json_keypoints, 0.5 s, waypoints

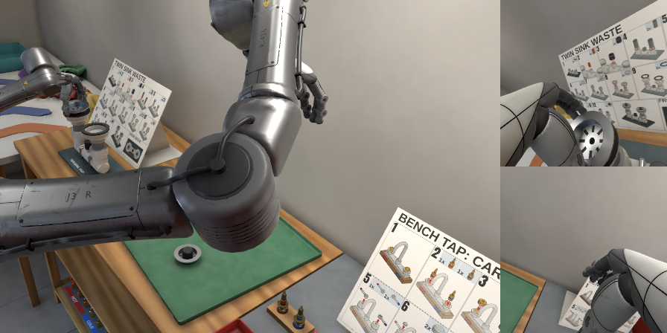R 668 -140 489, 0 0 -100, 100 0 0, 104, tips 9 -10 133, 25 112 135, 7 113 135, -11 113 131. L 403 743 202, 9 11 -99, -59 -79 -14, 83, tips 10 0 134, 26 -100 135, 7 -100 135, -11 -47 61. Base. Camera 239 -785 843, 42 75 -51, 88 -46 5
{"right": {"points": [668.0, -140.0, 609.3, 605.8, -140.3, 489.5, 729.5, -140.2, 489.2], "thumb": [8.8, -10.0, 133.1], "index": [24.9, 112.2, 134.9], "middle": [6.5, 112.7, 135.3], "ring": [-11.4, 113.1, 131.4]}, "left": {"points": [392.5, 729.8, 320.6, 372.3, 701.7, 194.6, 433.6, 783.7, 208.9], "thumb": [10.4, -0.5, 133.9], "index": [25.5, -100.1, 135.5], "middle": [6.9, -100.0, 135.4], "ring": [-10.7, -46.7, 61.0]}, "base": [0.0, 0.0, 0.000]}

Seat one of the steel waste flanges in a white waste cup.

{"right": {"points": [667.7, -140.0, 609.4, 605.6, -140.1, 489.5, 729.3, -140.0, 489.3]}, "left": {"points": [402.2, 743.2, 317.3, 377.8, 710.1, 196.2, 430.8, 780.9, 198.5], "thumb": [10.1, -8.5, 134.7], "index": [25.6, -96.8, 136.5], "middle": [6.7, -96.5, 135.3], "ring": [-10.7, -46.0, 61.4]}, "base": [-0.1, 0.1, 0.001]}
